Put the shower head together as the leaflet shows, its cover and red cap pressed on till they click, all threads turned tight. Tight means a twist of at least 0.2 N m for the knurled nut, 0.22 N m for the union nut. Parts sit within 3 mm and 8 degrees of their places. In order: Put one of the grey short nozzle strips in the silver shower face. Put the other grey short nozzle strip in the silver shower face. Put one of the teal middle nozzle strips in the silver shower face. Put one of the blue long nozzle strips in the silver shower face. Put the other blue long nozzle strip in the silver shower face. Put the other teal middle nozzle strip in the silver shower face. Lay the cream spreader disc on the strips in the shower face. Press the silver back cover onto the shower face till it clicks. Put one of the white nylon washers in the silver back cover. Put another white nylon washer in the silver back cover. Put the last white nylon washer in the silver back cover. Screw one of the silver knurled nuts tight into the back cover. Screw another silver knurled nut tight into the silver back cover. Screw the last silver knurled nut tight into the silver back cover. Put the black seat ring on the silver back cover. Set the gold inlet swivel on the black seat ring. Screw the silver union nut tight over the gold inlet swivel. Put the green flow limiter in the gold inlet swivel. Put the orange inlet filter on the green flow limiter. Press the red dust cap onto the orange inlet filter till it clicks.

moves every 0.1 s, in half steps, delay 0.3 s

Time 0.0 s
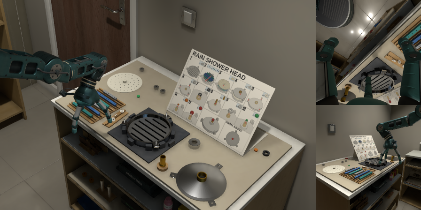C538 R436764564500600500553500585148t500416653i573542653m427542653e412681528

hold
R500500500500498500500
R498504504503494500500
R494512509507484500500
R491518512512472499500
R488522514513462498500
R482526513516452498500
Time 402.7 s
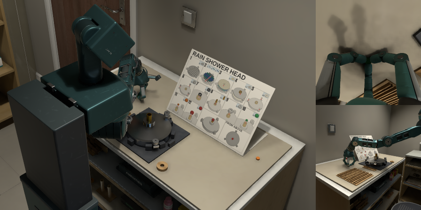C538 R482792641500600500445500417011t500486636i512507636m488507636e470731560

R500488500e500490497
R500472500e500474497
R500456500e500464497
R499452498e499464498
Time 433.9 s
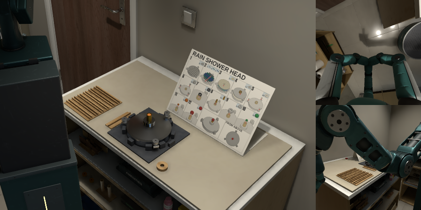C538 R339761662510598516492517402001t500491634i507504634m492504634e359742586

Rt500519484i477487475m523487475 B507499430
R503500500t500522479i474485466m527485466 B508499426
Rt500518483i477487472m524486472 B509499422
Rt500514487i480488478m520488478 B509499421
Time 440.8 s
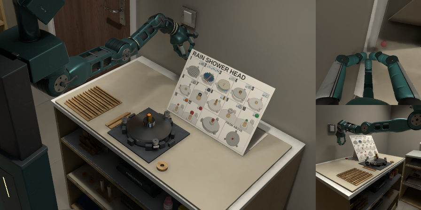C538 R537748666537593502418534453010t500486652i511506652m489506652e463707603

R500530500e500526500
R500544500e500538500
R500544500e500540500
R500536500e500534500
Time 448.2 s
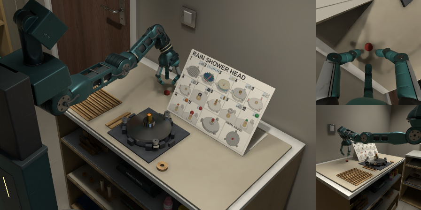C538 R516775649500600500410500544041t500471652i525515652m475514652e462726604

hold
hold
R500510500
R499524498
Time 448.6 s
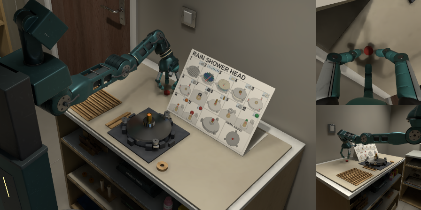C538 R516779649500600500410500544041t500471652i525515652m475514652e462727604

R499532498
R500534500
R500526500
R499516498
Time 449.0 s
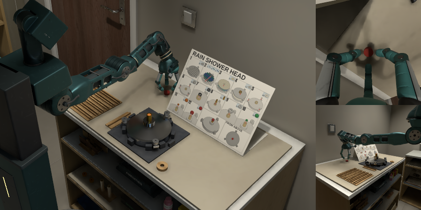C538 R516782649500600500410500544041t500471652i525515652m475514652e462730603

R500508500
hold
hold
hold
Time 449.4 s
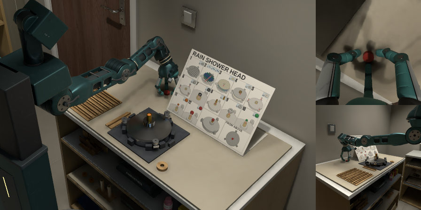C538 R516787649500600500410500544041t500471652i525515652m475514652e462731603

Rt500505500i496498500m504498500
hold
Rt500505500i496498500
Rt500505500i496498500m504498500
Rt500505500i496498500m504498500
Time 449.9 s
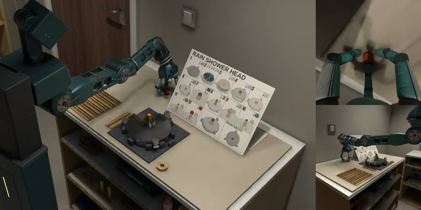C538 R516787649500600500410500544035t500475652i523513652m478513652e462731603

Rt500505500i496498500m504498500
Rt500505500i496498500m504498500
Rt500504498i494497497m506497497
Rt500513494i483490491m517490491
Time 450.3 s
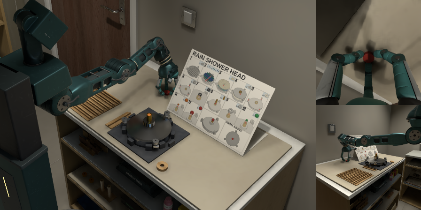C538 R516787649500600500410500544027t500479653i520511652m481511652e462731603

Rt500521488i474485482m526485482
Rt500522487i472484481m527484481
Rm527485482
hold
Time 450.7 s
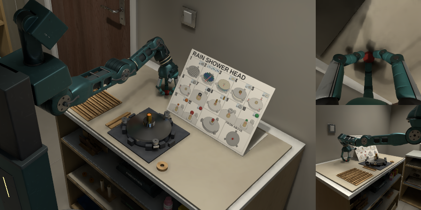C538 R516787649500600500410500544023t500482652i518510652m483510652e462731603

Rt500521489
hold
R500496500
R500490500e499498498
R500478500e499486498
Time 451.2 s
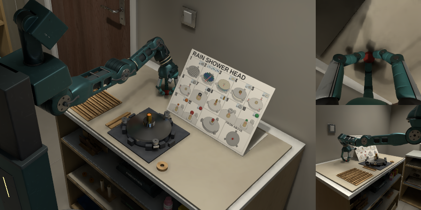C538 R516787649500600500410500544022t500482651i518510652m483510651e462731603

R499468498e500474500
R499458498e500464500
R500452500e500458497
R500458500e500462500
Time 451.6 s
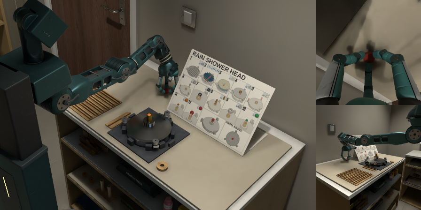C538 R516783649500600500410500544022t500482651i518510652m483510651e462728603

R500464500e500466500
R500470500e500468500
R500468500e500468500
R498468501e500468500
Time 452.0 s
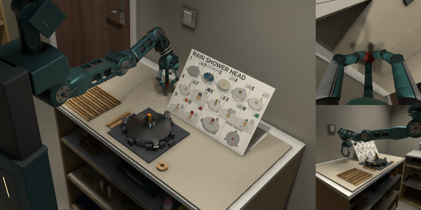C538 R516772649500600500410500544022t500482651i518510652m483510651e462720603

R500468500e500470500
R500470500e500472500
R500474500e499472498
R500472500e499468498
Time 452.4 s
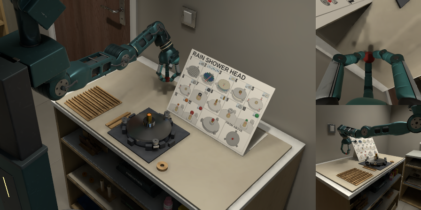C538 R516766649500600500410500544022t500482651i518510652m483510651e462713603

R500464500e500464500
R500466500e500466497
R500466500m527486483e500466497
R500466500e500466500
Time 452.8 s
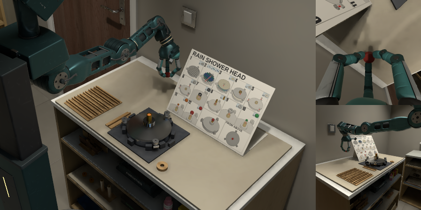C538 R516759649500600500410500544022t500482651i518510652m483510651e462705603

R500470500e500470500
R500470500m527486483e500472497
R500472500m527486483e499472498
R500470500m527486483e500470497
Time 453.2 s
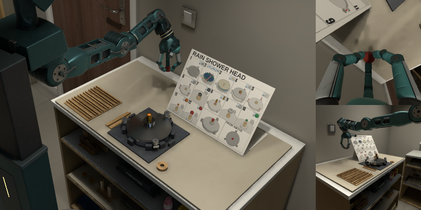C538 R516752649500600500410500544022t500482651i518510652m483510651e462698603

R500470500m527486483e500468497
R500468500m527486483e500468497
R500466500m527486483e500468497
R500468500m527486483e500468497
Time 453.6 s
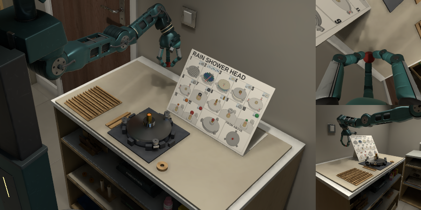C538 R516746649500600500410500544022t500482651i518510652m483510651e462692603

R500472500m527486483e500468497
R500480500m527486483e499470498
R500490500m527487483e499482498
Rm527487483e499494498
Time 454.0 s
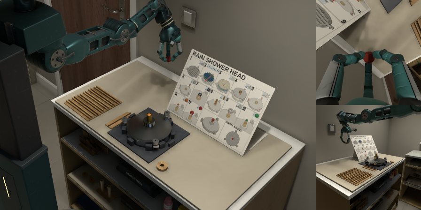C538 R516739649500600500410500544022t500482651i518510652m483510651e462685603

Rm527487483
Ri472484481m527487483
Rm527487483
Rm527487483
R497500490m527487483
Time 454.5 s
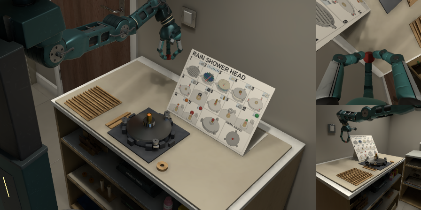C538 R516738649500600500410500544022t500482651i518510652m483510651e462682603

R494504475500496500500m527487483
R489510456500494500500m527487483
R486512441500492500500m527487483
R481512432500490500500m527487483
R479514418500488500500m527487483
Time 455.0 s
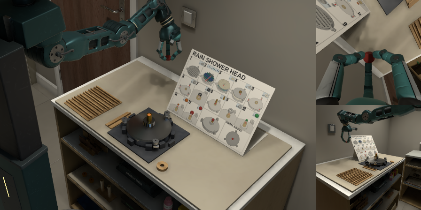C538 R515738645500600500409500542022t500482651i518510652m483510651e460696599

R477516410500486500500m527487483
R476516408500484500500m527487483
R478516407498486501500m527487483
R478518407498486501500m527487483
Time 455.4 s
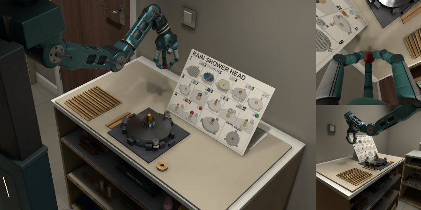C538 R510742629500600500406500535022t500482651i518510652m483510651e456718588

R478518407498486501500m527487483
R477516405500486500500m527487483
R477518405500486500500m527487483
R477518405498486501500m527487483
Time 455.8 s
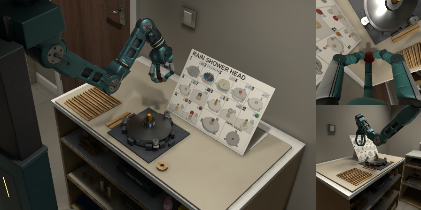C538 R505746608500600500403500524022t500482651i518510652m483510651e452732574

R477518410498486501500m527487483
R480522420498488501500m527487483
R483526433498490501500m527487483
R490530460500494500500m527488483
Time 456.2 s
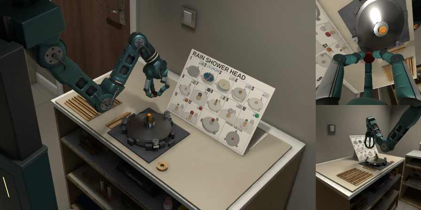C538 R500750587500600500401500513022t500482651i518510652m483510651e446742560

R496530485500496500500m527488483
R500518497m527488483
Rm527488483
Rm527488483
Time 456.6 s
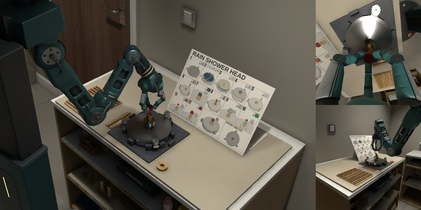C538 R496756575500600500400500507022t500482651i518510652m483510651e440746552

Rm527488483
R497502500500500497500m527488484
R494508499506500491500m527488484
R493512498508500484500m527488484
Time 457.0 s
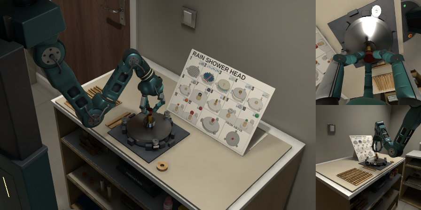C538 R497757575500600500400500506022t500482651i518510652m483510651e440746552

R494508495508502481500m527488483
R495504496508500484500m527488483
R497506500506500491500m527488483
R500508500m527488484
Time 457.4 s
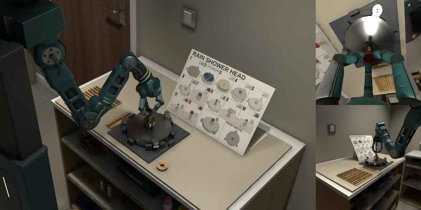C538 R496759575510599504401510507022t500482651i518510652m483510651e433749548

R504506502m527488484
R504504502498500501500m527488484
R504502502496500505500m527488484
R504502502496500511500m527488484
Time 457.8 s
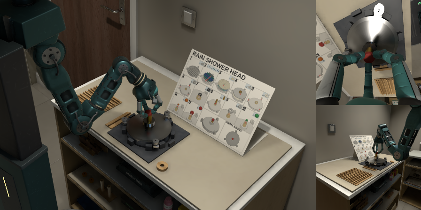C538 R495760575514599507401514507022t500482651i518510652m483510651e429750545

R504502502494500515500m527488484
R503504500492500516500m527488484
R503506500492500513500m528488484
R501504502496500508500m528488484
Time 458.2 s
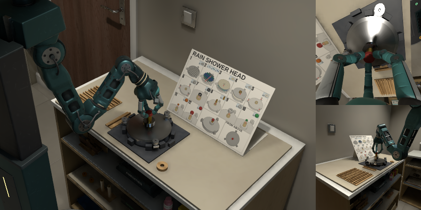C538 R496761575508600504401508507022t500482651i518510652m483510651e434749548

R500502500498500504500m528488483
R500500500m528488483
Rm528488483
Rt501520489m528488483
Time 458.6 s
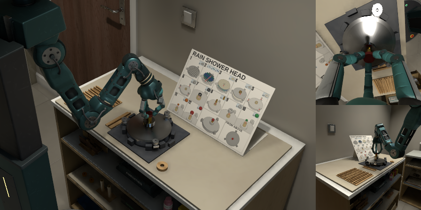C538 R496762575500600500400500507022t500482651i518510652m483510652e437748550

Rt501526485i466481474m533485476
Rt501534476i458476460m542479463
R500502500t501535475i457476458m543479461
R500508500i457475458m543479461
R500514500t501535475m543479461
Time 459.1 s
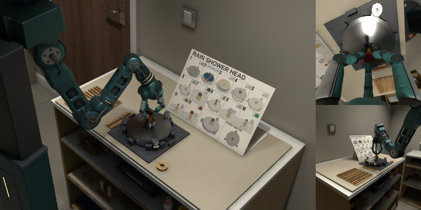C538 R496762575500600500400500507022t500482651i518510651m483510651e437748550

R500514500m543479461
R499520498m543479461
R500524500m543479461
R498528501t500535475i457475460m542476460
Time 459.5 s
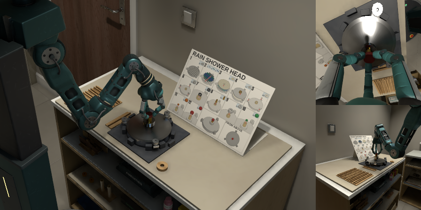C538 R497763575500600500400500507021t500483651i518510651m484509651e436748549

hold
R499526498
hold
hold
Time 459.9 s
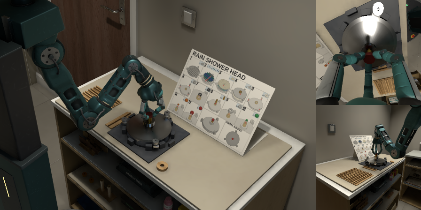C538 R497764575501600500400501507020t500483650i517510650m484509650e435748549

R500514500
R500506500
R500500500
R499494498
R499494498
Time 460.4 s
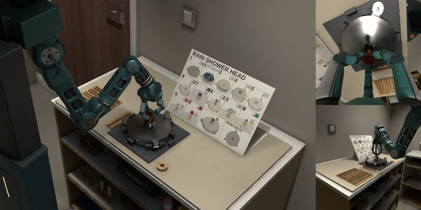C538 R497764575500600500400500507020t500483650i517510651m484509650e436748549

hold
hold
Rt500519489i474485483m524486484
Rt500499500i499500500m501500500
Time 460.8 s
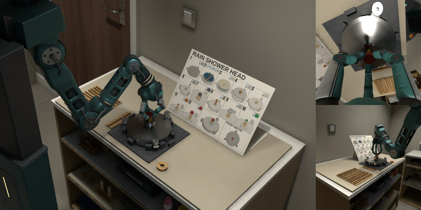C538 R496764575500600500400500507021t500483650i518510651m484509650e436748549

Ri501500500m499500500
Rt500499500m499500500
Rt500499499i500500499m499500499
Rt500498499i501501499m499501499
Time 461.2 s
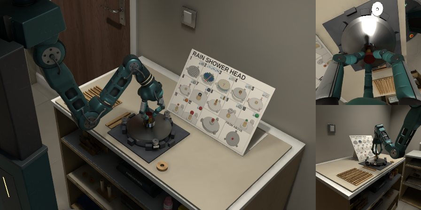C538 R496763575500600500400500507024t500481651i519511652m483510651e436748549

Rt500491500i506504499m493504500
Rt500490501i507504500m491505501
Rt500492502i505503501m494504502
Ri502501501
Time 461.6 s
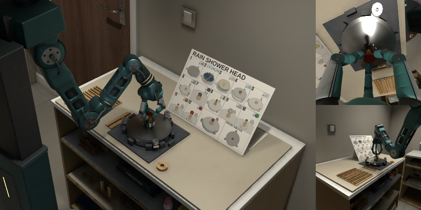C538 R496763575500600500400500507031t500477651i522513651m480512651e436748549

hold
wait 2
R500484500t500494500i505503500m495503500
R499466498t500489500i510506500m490506500
R494448495504500495500t500484500i514508500m486508500
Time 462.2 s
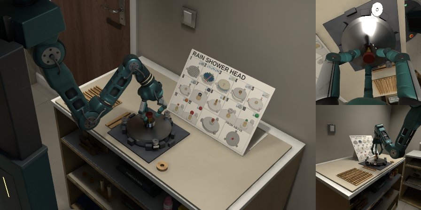C538 R496763575500600500400500507045t500469652i527515652m473515653e436748549

R486436488506500488500t500483500i516509500m484509500
R480430480507500482500t500486500i512507500m488507500
R476436475508500481500t500492500
R480450480508500484500
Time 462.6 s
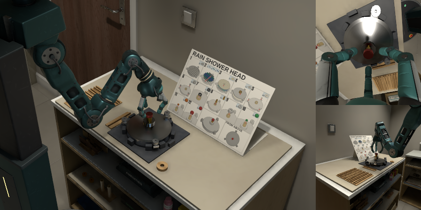C538 R496754574503600502400503507070t500456653i537521652m463521653e439747551

R488468487504500489500
R496486495
R500496500
hold
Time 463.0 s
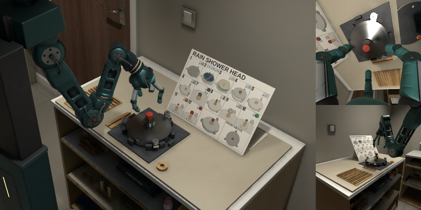C538 R491741570517598508402517507091t500446653i547527652m453527653e439747551

hold
hold
hold
hold
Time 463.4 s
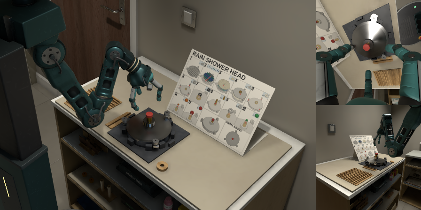C538 R491741570517598507402517507091t500446653i547527652m453527653e440746552

hold
hold
hold
hold
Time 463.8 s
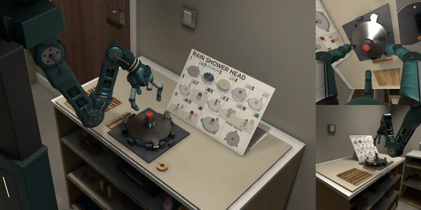C538 R491741570517598507402517507091t500446653i547527652m453527653e440746552

hold
hold
hold
hold
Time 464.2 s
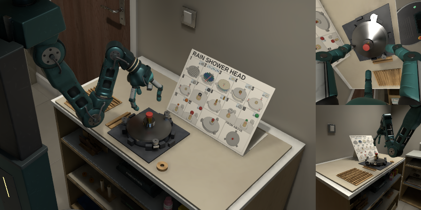C538 R491741570517598507402517507091t500446653i547527652m453527653e440746552

done
